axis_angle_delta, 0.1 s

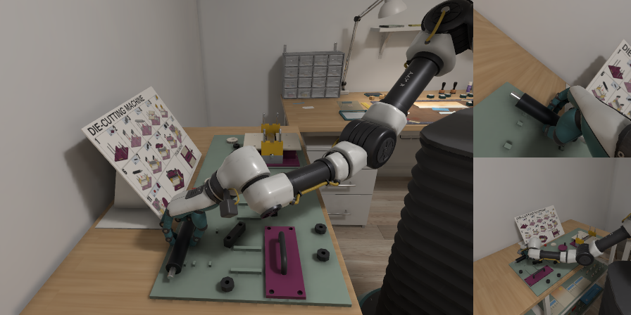R 682 -344 29, 16 -13 -98, 75 -63 21, 25, tips 14 25 124, 22 65 125, 5 66 125, -10 40 58, -21 40 53. Base. Camera 843 122 455, -50 -75 -44, -82 57 -4

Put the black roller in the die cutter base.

position: 0.0 0.0 1.2; rotation: 0.95 0.30 0.06 0.1; gripper: 1.0; thumb: 0.5 3.7 -1.6; index: -0.2 -2.2 -0.8; middle: 0.0 -1.8 -0.9; ring: 0.0 0.0 0.0; little: 0.0 0.0 -0.1
base: 0.0 0.0 0.0
